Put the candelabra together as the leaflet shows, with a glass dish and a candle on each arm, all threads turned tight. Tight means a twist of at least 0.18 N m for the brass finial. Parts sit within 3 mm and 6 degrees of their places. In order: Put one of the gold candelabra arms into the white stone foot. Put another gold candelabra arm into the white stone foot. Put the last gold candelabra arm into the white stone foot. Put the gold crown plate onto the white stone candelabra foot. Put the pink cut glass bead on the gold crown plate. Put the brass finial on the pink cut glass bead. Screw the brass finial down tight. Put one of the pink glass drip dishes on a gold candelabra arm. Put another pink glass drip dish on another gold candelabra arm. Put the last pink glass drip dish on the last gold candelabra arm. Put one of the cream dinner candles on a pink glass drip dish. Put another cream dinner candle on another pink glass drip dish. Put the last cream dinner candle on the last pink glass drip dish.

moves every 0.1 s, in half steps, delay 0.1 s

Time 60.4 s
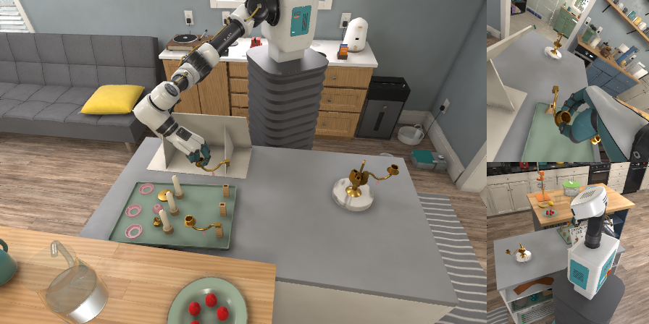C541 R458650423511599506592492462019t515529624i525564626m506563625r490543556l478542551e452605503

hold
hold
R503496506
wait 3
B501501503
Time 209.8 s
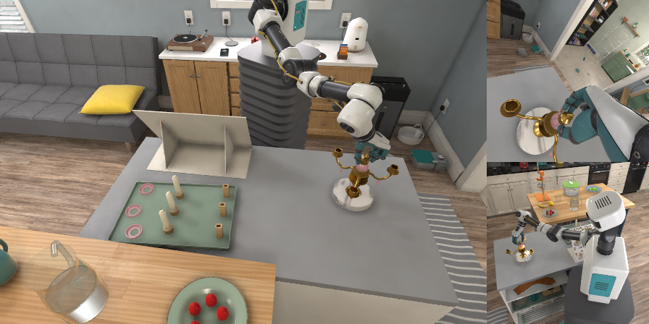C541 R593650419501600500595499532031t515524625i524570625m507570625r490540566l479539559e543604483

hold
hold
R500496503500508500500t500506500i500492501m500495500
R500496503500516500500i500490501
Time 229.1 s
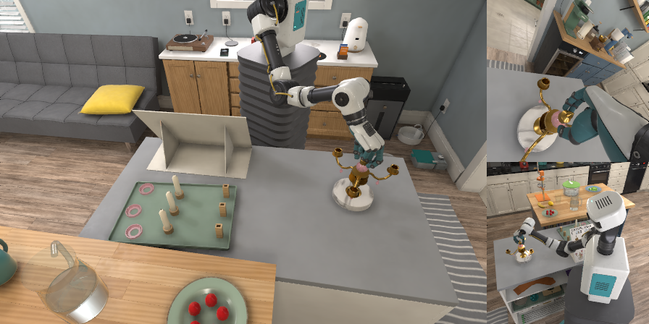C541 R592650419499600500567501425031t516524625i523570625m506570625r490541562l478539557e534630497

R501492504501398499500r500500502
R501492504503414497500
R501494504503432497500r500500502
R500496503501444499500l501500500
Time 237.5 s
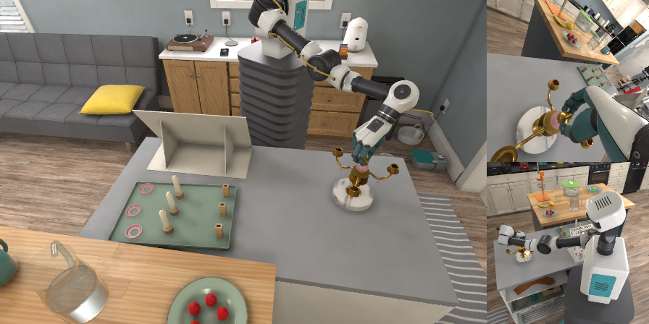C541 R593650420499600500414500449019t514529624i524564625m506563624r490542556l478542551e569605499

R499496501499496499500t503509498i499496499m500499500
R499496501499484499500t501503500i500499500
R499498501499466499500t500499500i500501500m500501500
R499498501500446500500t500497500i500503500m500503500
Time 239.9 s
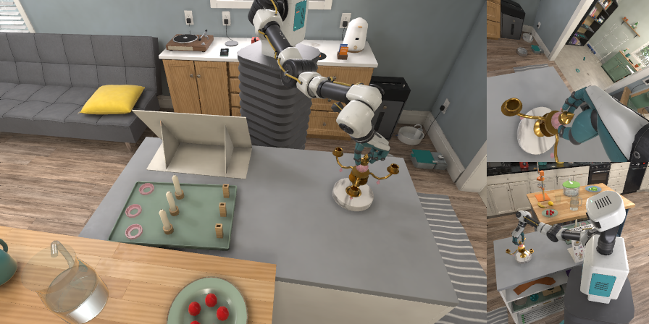C541 R593650419501600500595499533031t514524625i524570625m506570626r490540566l478539560e543604483

R499496504499508501500t501506500i500495500m500494500
R499496504499516501500
R499496504500536500500t500506500i500495500m500494500
R499496504500552500500t500505500i500495500m500499500
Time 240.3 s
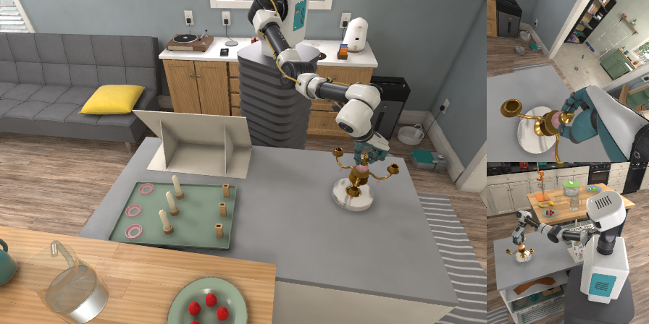C541 R593650419500600500596500530026t515526625i524567625m506567626r490540566l478539560e542607483

R499496504500564500500t500502499i499499500m500498499
R499496504500576500500t502506498i499498499m500495498r500501499l501500499
R499498504500590500500t503510497i498496498m500492497r500500497l501500497
R501498504500600500500t502511497i499494498
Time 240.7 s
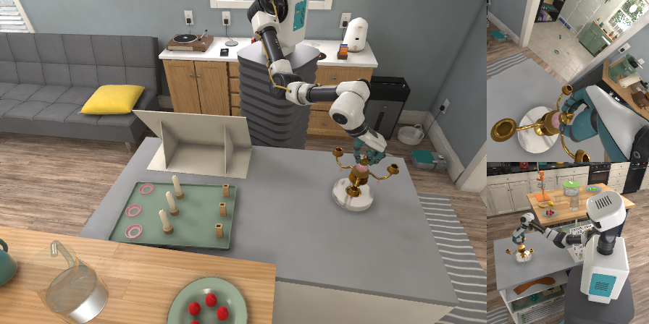C541 R592650419500600500599500486021t514529624i524566626m506566626r490540565l479539560e533621489

R501496504500602500500i499494498m500492497r500500497l501500497
R500496503499602499500r500500497l501500497
R500496503499604501500t503509498
R499496501499604501500t504510497i499495499r500500497l500500498
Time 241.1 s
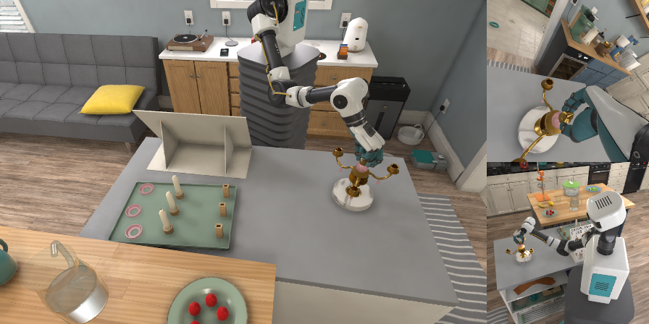C541 R593650420500600501567500426019t513530624i524564625m506565626r490540562l479539556e535631499

R499496501499604501500t505510497r500501497l500500498
R497496503499604501500
R501496504500604503500t507510498m500496499r500501498l500501498
R504496504500604503500t509510498i498493498m500497499
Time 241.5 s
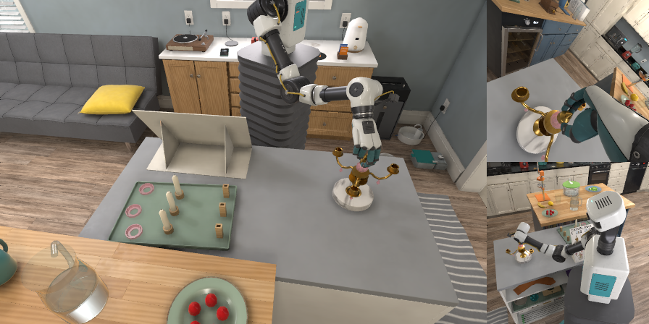C541 R592650419501600500501500400018t511531623i524565625m506562625r490540558l479539553e549631506

R506494503499602501500
R504496501499590501500t510510497m500499499r499501499l500501499
R504494501500574500500
R506496500500564500500
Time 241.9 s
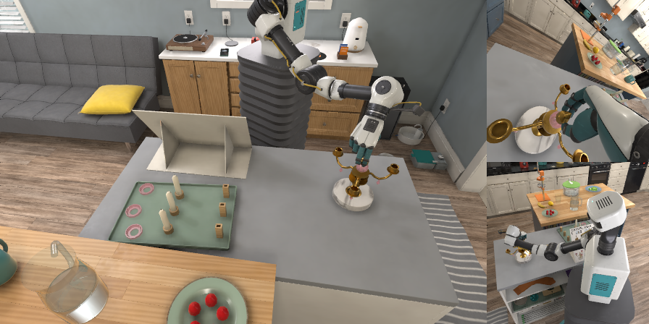C541 R592650420500600500437500422015t510532623i524564625m506560624r490541557l479540552e562619504

R504496499500550500500m500499500r500501499l500501499
R501496499500530500500t511508499
R500496497r500502499
Rt505508499i500496499m500499500
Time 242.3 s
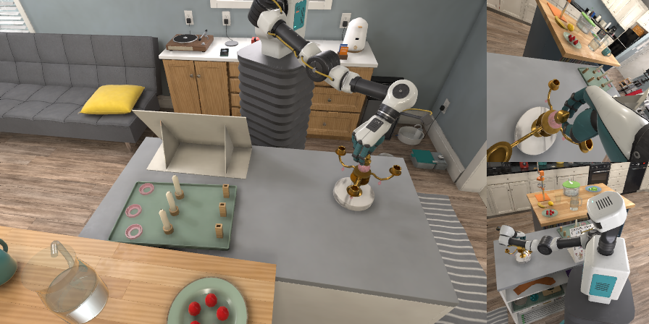C541 R593650420499600500415499448012t510534622i523563625m506559624r490542556l478541551e569605500

Ri500495499m500498500
R500498497500498497500
R500496497500486497500t507504499i499497499m500502500r500499502l500499501
R500496497500468500500t507496501i500503500m500508501r500497504l501499503
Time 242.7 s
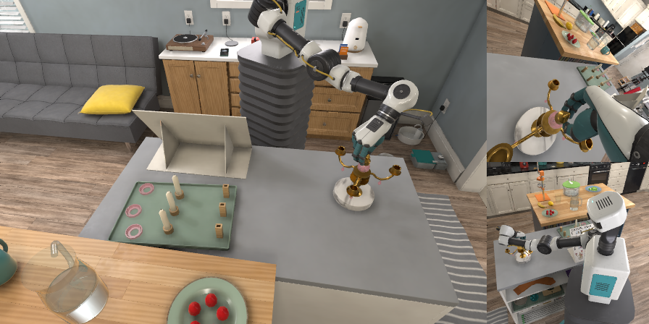C541 R592650420499600500414500449011t508534623i524563625m506557624r490543556l478542551e569605500

R499496499500446500500t507490501i500507500m500512501r500498506l501497506
R500494497500430500500t508491501i500507500m500511501l501499505
R500496500500418500500t508493501m500506501r500500503
R499496504500410500500t504497501r500500502l500500502
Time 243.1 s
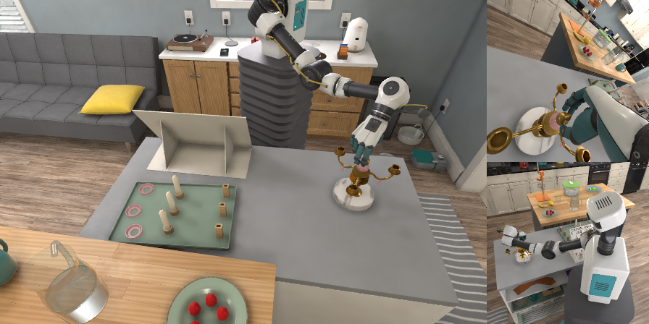C541 R593650419500600500435500424029t513524624i524569625m506568625r490541561l479539556e563618503

R497496506500424500500t502499500r500500502l500499502
R499494504499458499500t499501500r500500502l500500502
R501496504r500500502
Rt498501500r500500502l501500501
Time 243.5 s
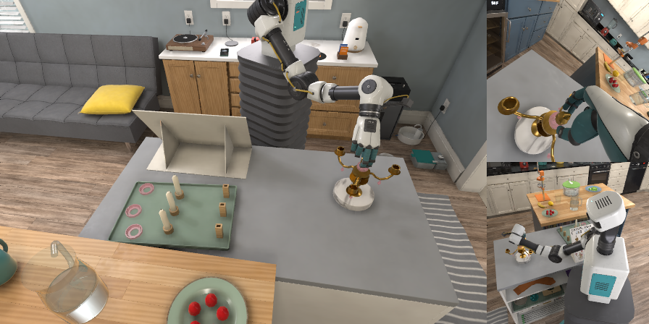C541 R592650419500600500479500402033t517522625i523570625m506570625r490541564l478539558e554628506

hold
Rr500499501
R497496503500500500500
Rt500506500i500490501m500495500
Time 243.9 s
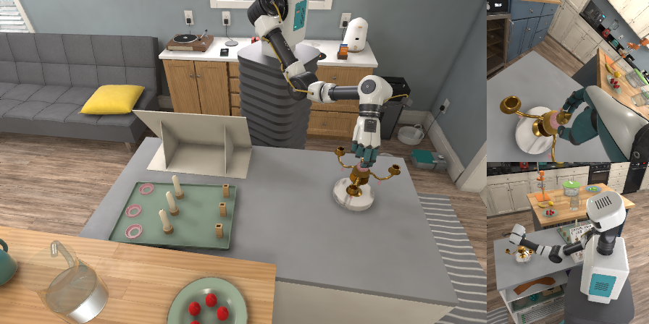C541 R593650420500600500479500402032t515523625i523570625m506570625r490541566l479539559e554629506

hold
Ri500494500m500495500
Rt500501500m500495500
Rm500495500
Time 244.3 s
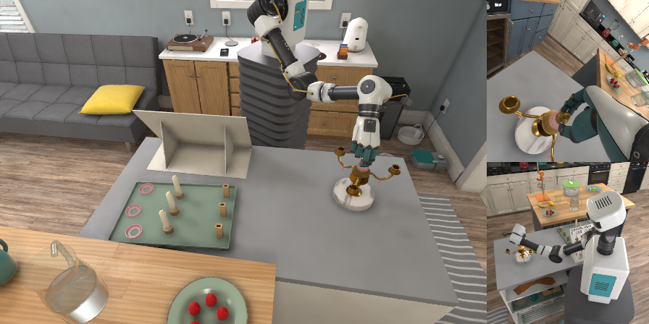C541 R592650419500600500479500402023t515527625i524564626m506565625r490540566l479539559e553629506

Rt501510497i499492498m500497498r500500499
Rt502519495i499488497m500495497r500500497l500500498
Rt503525491i498484495m500493495l501500497
R500496503t503524492m500494497r500500497
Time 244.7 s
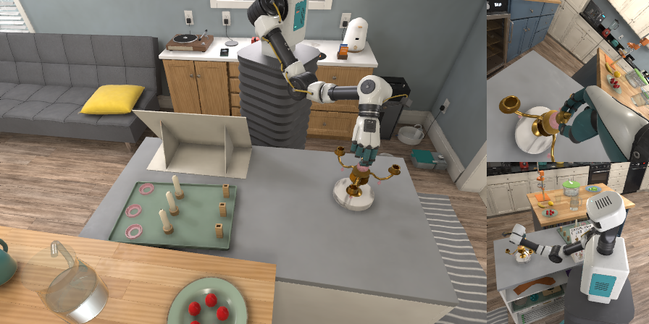C541 R592650420500600500479500402018t515528624i524564626m506560624r490540565l479539559e553629506

R501500501t503524492i497483495m500495498r500500497l501501497
R501500501500508500500r500500497
R501500501500522500500r500500497l500500498
R500500503500534500500r500500497l500500498
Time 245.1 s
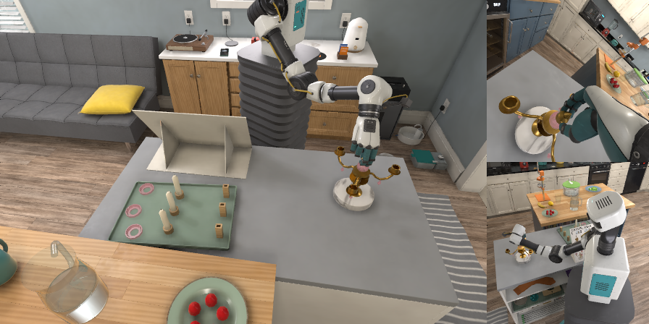C541 R592650420500600500478500402016t514529624i524563626m506558622r490540562l479539556e554628506

R500500503500538500500t505523493i497485495m499496499l500500498
R500500503501540501500t506521493i497486495r500501498l500501498
R499500501501540501500t508520494m499496499r500501498
R497500503500540500500t510518495i498488496l500501499
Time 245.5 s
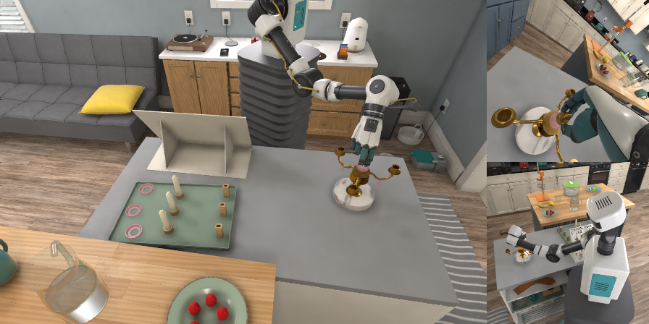C541 R593650420500600500454500411016t510530624i524562626m506559623r490540558l479540553e559624505

R497500503500540500500t512518495m500497499r500501499l500501499
R500500503500540500500t512517495m500500499
R501500501500540500500t512516495m500501500r499501499l500501499
R501500499500540500500t513515496r499501499
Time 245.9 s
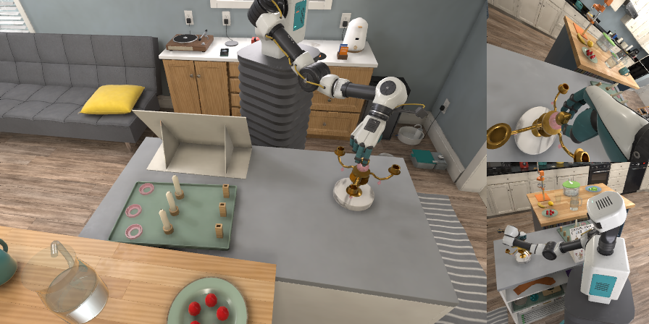C541 R592651420500600500432500427014t509530624i525561626m505557623r490541557l478541552e563617503

R501498499500542500500t514516496
R501498499500532500500t516517496i496488496m500499500r500502499
hold
R500498497500506500500
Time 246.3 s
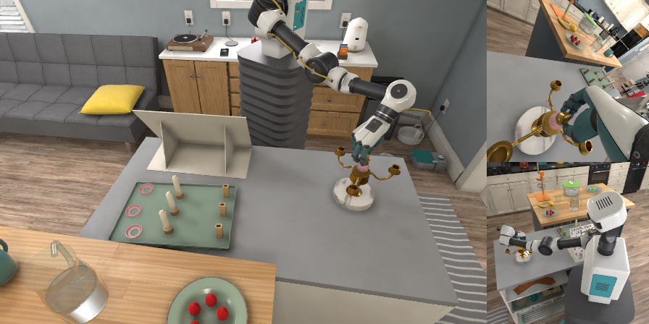C541 R592651420500600501416500446013t507531623i525561626m505558623r490542556l478542551e568607500

Rt516514496i498489496
Rt515513497m501500500
Rt511509498i499492498m500501500
Rt504503500i499498500
Rt500499500i499502500
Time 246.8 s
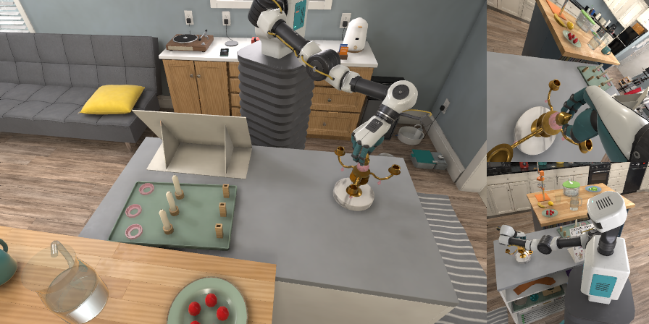C541 R592651420500600501414500448013t507531623i524561626m506557623r490543556l478542551e569605499

R501498499t501497500i499504500m500503500
hold
hold
hold
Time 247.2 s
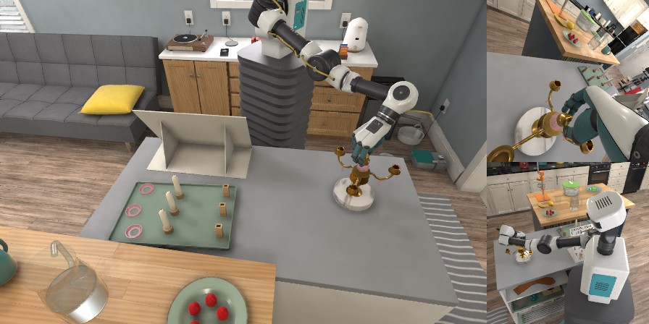C541 R592651419500600501414500448020t505527623i523564626m506560623r490543556l478542551e569605499

hold
Rt503496500i500507500m500506501r500499501l500499501
Rt507494501i500508500m500509502r500499502
Rt509493501m500509502r500498506l501498505
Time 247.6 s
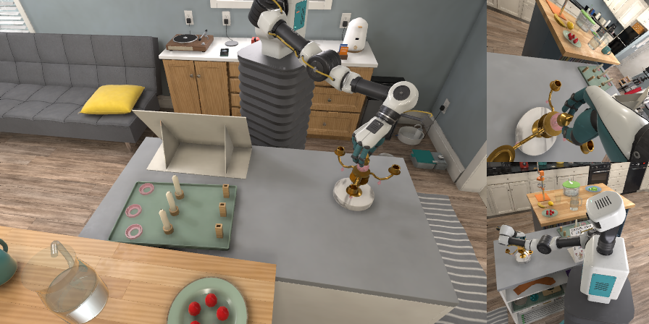C541 R592651419500600501414500448023t507525623i523566626m506562623r490543556l478542551e569605499

Rt506497500i500502499m500506501r500499504l501499504
Rt502500500r500498507l501498504
Rm501502500r500499505l501498503
Rt500501500l501499503
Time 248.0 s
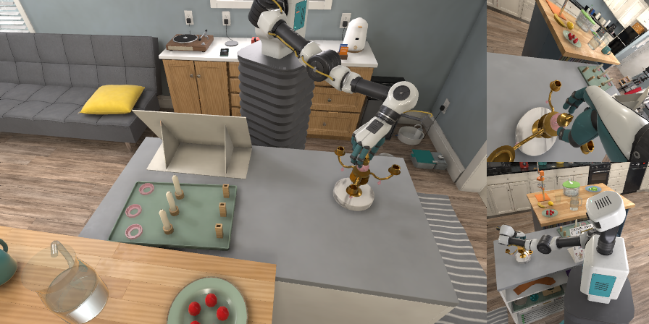C541 R592651419500600501414500449036t515520624i523572625m506571625r490541561l479540555e569605499

Rr500500502
hold
Rl500501501
hold
hold
Rl500500501
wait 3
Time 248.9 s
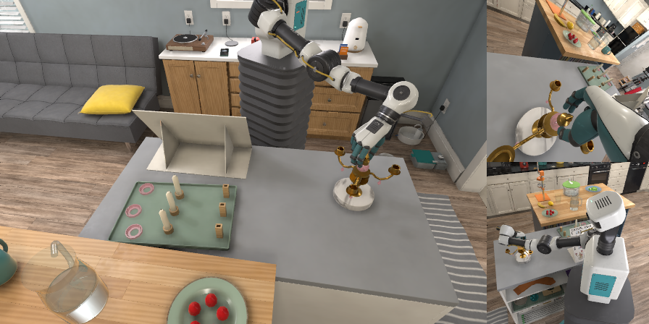C541 R592651419500600501414500449036t515521624i523572625m507572625r490540566l479539559e569605499

hold
R504494504499484499500t501501500
R510490504499466499500t501506500i500498500m500498500r500500499l500500498
R509492506499446501500t500501500i501500500m499500500r500500501l500500499
R503494506499432501500t500505500i500498500m500497500r500500499
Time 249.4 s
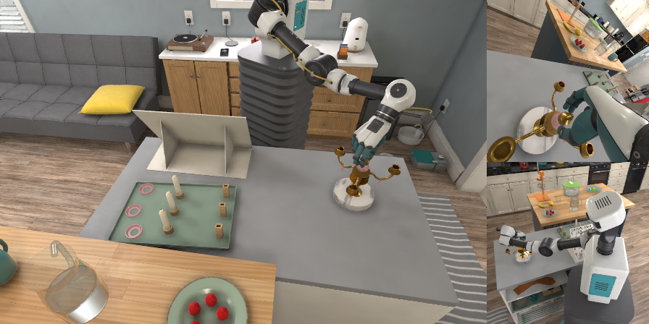C541 R594650419500600500423500436032t515524624i523571625m507571625r490540565l479539559e567610501

R499498504500422500500t500501500i500499500m500499500r500500501l500500501
R497496503500412500500t500505499i500497500m500497500r500500499l500500499
R500494503500426500500t500498500i500500501m500501500r500500501l500500501
R499496504500458500500
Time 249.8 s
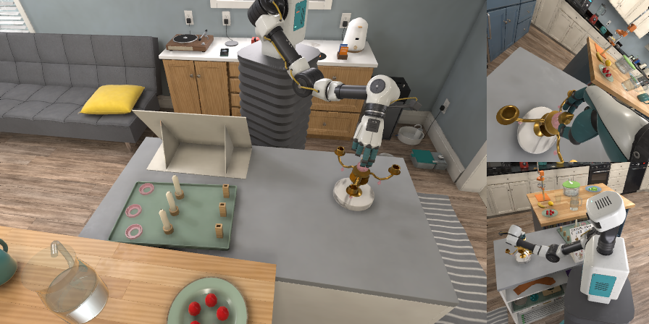C541 R594650420500600500469500405027t515527624i524569625m506569625r490540566l478539559e558625506

Ri500501500
hold
hold
hold
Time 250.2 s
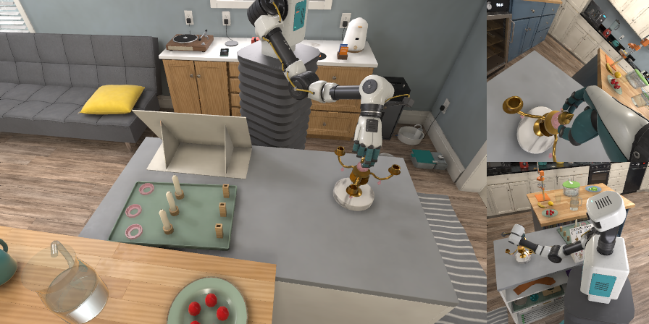C541 R594650420500600500479500402031t515524624i524570625m506571625r490540566l478539560e555628506

hold
Rt500509500i500490500m500490500
R500496503t500505500i500497500m500498500r500500499l501500499
Rt500503500i500497500m500497500l501500500
Rt500502500i500498500m500499500
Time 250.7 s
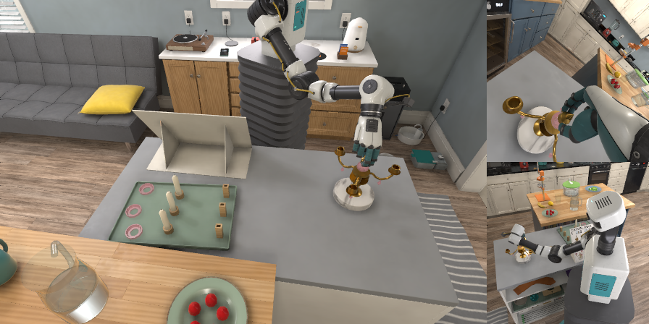C541 R594650420500600500479500402022t515528624i524565626m506565625r490540566l478539560e555628506

Rt501512497i499492498m500493498r500500498l500500499
Rt502521493i498488496m499489496r500500497l500500497
Rt503525491i498487496m499488495
Rr500500497l501501497
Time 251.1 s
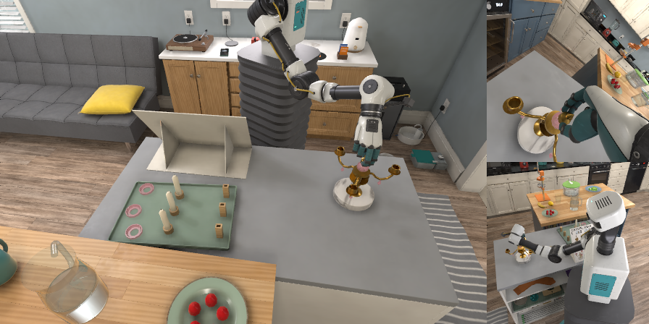C541 R594650420500600500479500402019t514530624i524563625m506564625r490540564l479539557e555628506

R500498503r500500497l501501498
R500500503i498488496l501501498
R500502503500508500500r500500497l500500498
R500502503500524500500
R500500503500536500500r500501497l500500498
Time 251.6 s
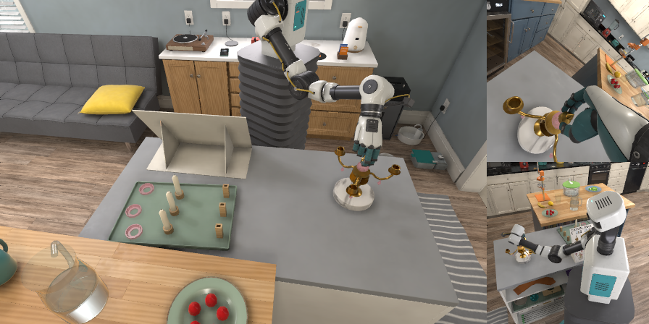C541 R594650420500600500478500403018t514530624i524563625m506564624r490540560l479540554e555628506

R499500504499540501500
R497500503499540501500
R496500504500540500500t507524491m500487495r499501499l500501499
R496500504500540500500
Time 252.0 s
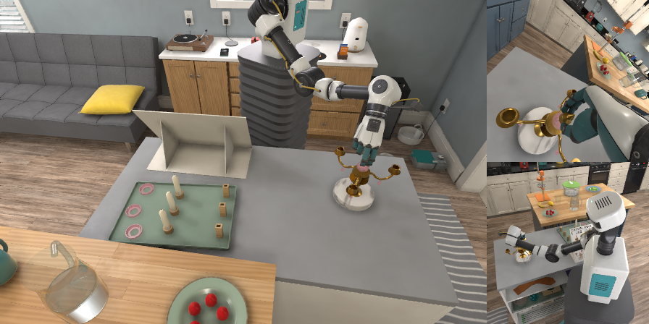C541 R594650419500600499454499411018t511530624i524562625m506565625r491541558l479540552e560623505

R496500504501540501500
R496500504501540501500t510523492r500501499l500501499
R499500504500542500500
R499500504500542500500
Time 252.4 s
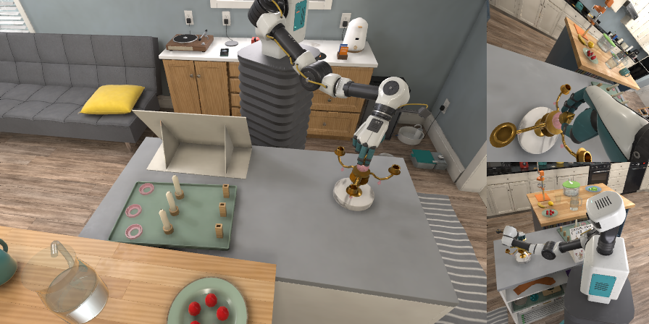C541 R594650419500600500432500426017t510531623i524562625m507565625r490542557l478541552e565616503

R497500506500540500500t512523492r500501499
R497500506500532500500
Rt514524492
R496500507501508501500
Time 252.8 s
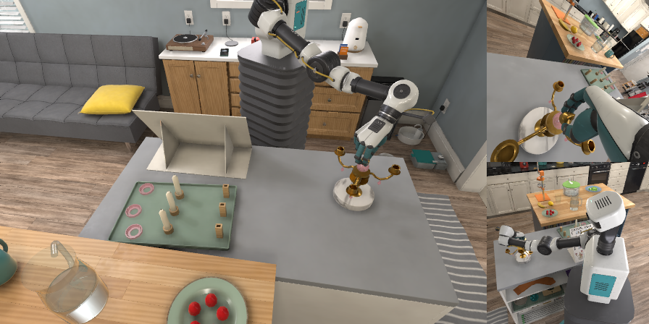C541 R594651419500600499416500446017t510531623i524561625m507565625r490543556l478542551e569605500

hold
Rt515524491
R497498506500498500500t511518494i498492497m499490496
R497496506501486499500t504506499i499497499m500496499
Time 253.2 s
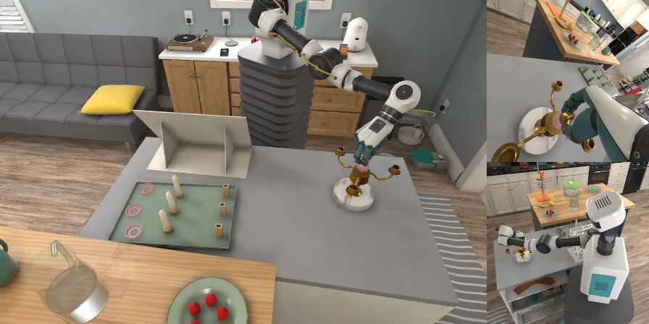C541 R594650419500600500414499448017t510531623i524561625m507565625r490543556l478542551e570603499

R496494507501470499500t499499500i500501500m500501500
R496494507500448500500t499497500i500503500m500503500
R497494506499432501500t499496500i500505500m500505500
R497494506499420501500t502494500i499507500m500506500r500498504l500498504
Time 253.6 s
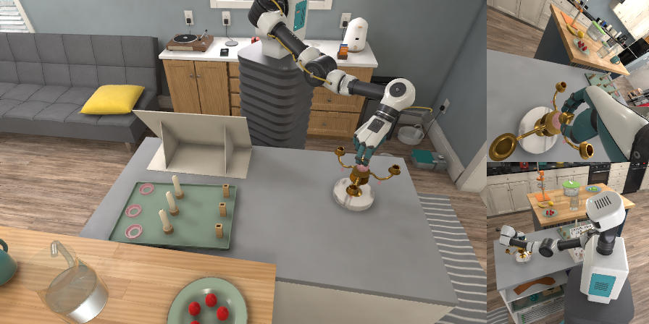C541 R594650419500600500427500432022t511528624i525563625m507567625r490543556l478542551e566613502

R499496504500412500500t503495500i499507500m500502500r500499504l500499503
R500496503500426500500t504497500i499504500r500498507l501498506
R500496503499458499500i500501500l500500503
Rr500500504l500500503
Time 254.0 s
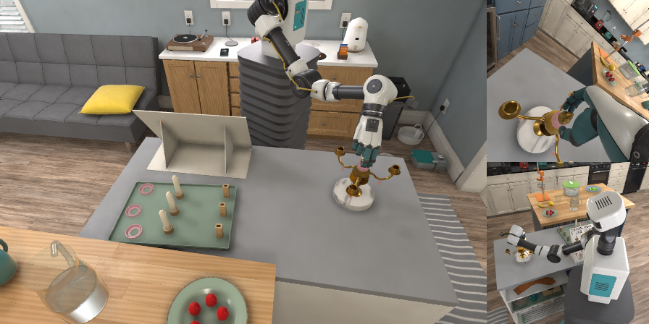C541 R594650420499600500474500404033t513523624i524571625m507571625r490541560l478540555e556627506

Rr500500502l500500502
Rr500500502
Rr500500502
Rt501501501r500500502l501500501
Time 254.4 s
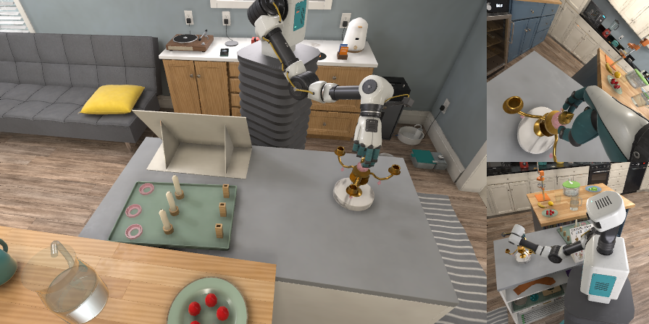C541 R594650420500600500479500402033t514523624i524571625m507570625r490540564l478540558e555628506

Rt501511501i500490501m499490501l501499501
Rt501505500i500499500m499498500r500499500
Rt500504500i500497500m500497500
Rt500503499i500497499m500497499
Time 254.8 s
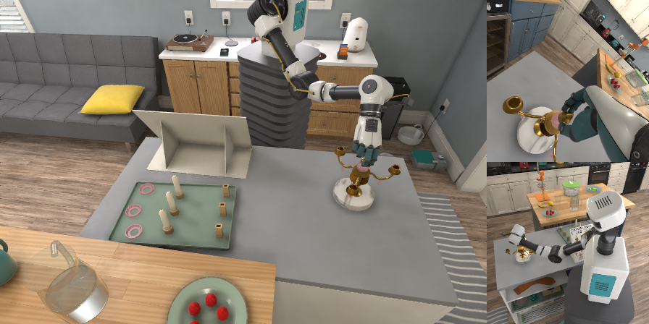C541 R594650420500600500479500402023t515528625i524566625m506566626r490540566l479539559e554628506

Rt501513497i499491499m500492498r500501498l500501499
Rt502523493i498487497m499488496r500500497l500500497
Rt502526491i498487496m499487495
Rt502522492i498489496m500489495r500500497l501500497
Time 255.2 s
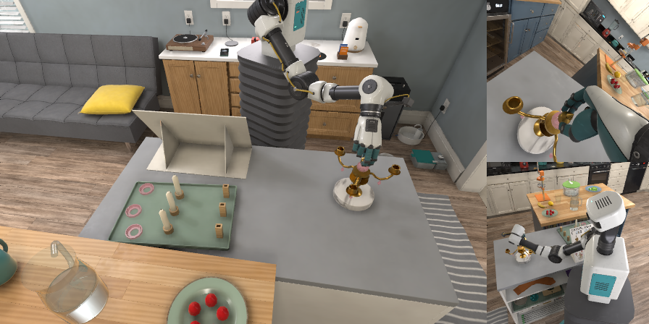C541 R594650420500600500479500402018t515530624i524564625m506564625r490540564l479539557e554628506

R500496503t502518494i499491497m500491497r500500497
R500500503l501501498
R500500503500508500500r500500497l500500498
R500500503500522500500l500500498
R500500503501534501500t502521493i498490497m500490496r500501497l500500498
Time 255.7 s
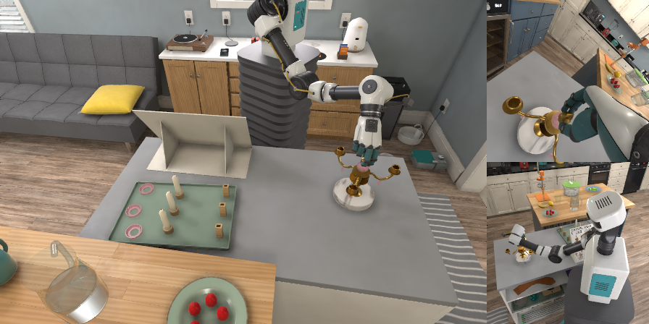C541 R594650420500600500479500402018t515530624i524563625m506563625r490540561l479540555e555628506

R500500503501538501500t503523492i498489497m500489495l500501498
R500500503500540500500t505525490i497488496m500487494
R497500503500540500500r499501499
R496500504500542500500t509525491m499486494l500501499
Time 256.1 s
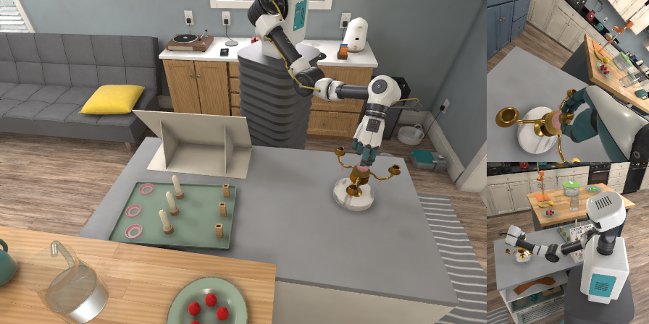C541 R594650420500600500455500411018t511531624i524562625m507565625r491541558l479540552e560623505

R497500506501540501500
R497500506501540501500t512525491i498490497r500501499l500501499
R496500507500542500500
R496500507500542500500t515526491m498485494r500501499
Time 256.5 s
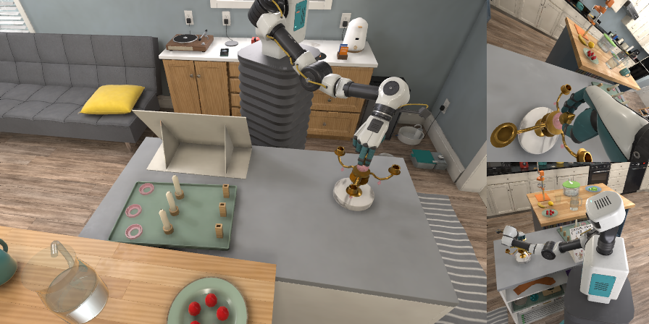C541 R594650419500600500433500426017t507531623i524561625m507565625r490541557l478541551e565616503

R496500507501542501500
R497498506501534501500t517525491m499485494r500501499
Rt517524491i497488496m500488495
Rt518523492
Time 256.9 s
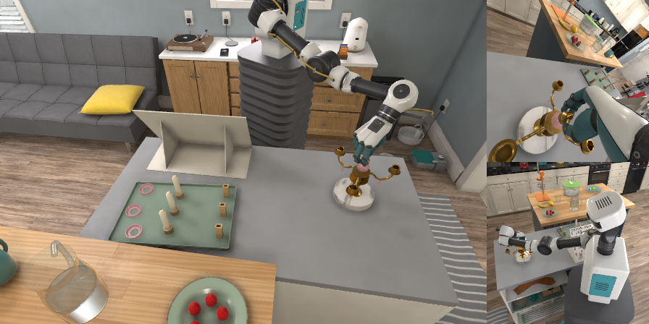C541 R594651420500600500416500446016t508532623i525562625m505563625r490542556l478542551e569605500

hold
hold
Rt504513497i498494498m500494498
R499498504t495501499i500501500m500499500
Rt495499499i500502500m500502500
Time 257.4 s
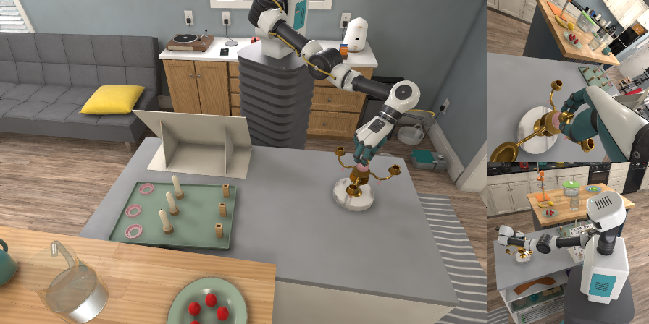C541 R594651420500600500415500448018t514530624i525562625m505564625r490543556l478542551e570603499

R499498504500502500500t496497499i500505500m500504500
Rt499491500i500511500m500510500r500499502l500499501
Rt503476500i499523500m500523500r500498506l501498505
Rt504479501i499521500r500499504l500499504
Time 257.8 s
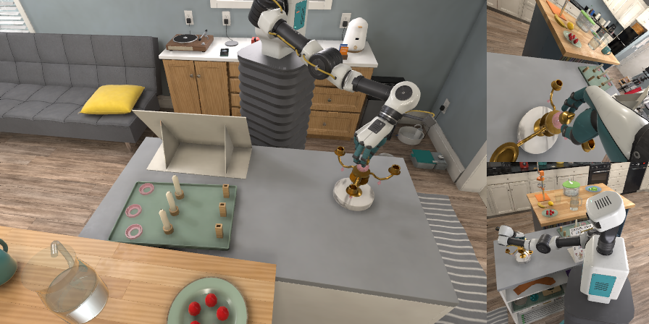C541 R594651419499600500414500449027t509526624i525568625m505568625r490543556l478541551e570603499

Rt504486500m501513499r500497504l501498504
Ri499504500r500499505l500499504
R499496504m501500500l501499504
Rt501500500
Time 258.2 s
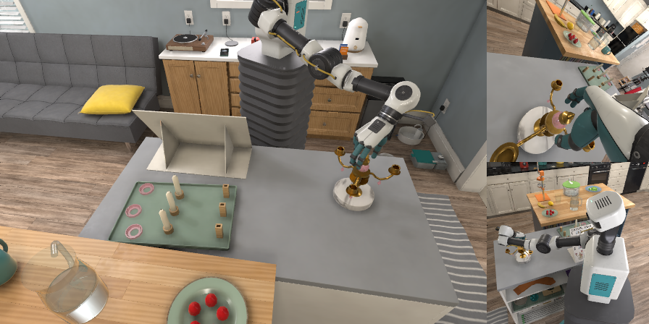C541 R594651420500600500414500449067t514506624i524588625m506588625r490539562l479539556e570603499

R499494504r500500502
R499484504r500500501l500500501
R499466504
R499446504
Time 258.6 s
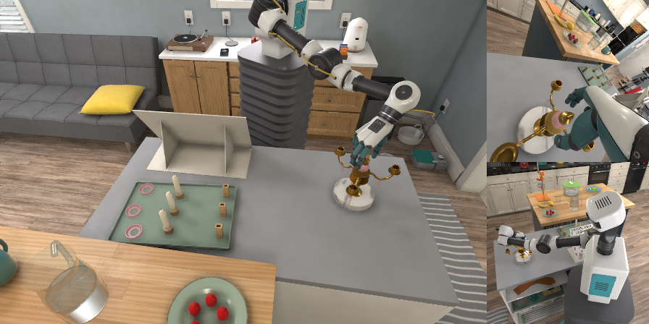C541 R594650420500600500414500449067t515506624i524588626m507588625r490540566l479539559e570603499

R499428504
R486426503500494500500
R463438503500486500500
R438464503500478500500
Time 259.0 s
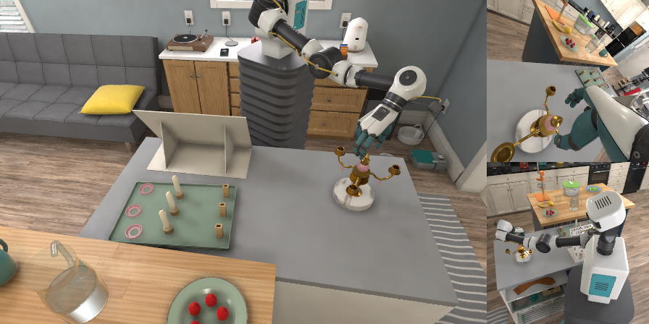C541 R594640420500600500414500448067t515506624i524588626m507588625r490540566l479539559e569603499

R421486506500470500500
R411498505500466500500
R407502506500464500500
R405502505500462500500
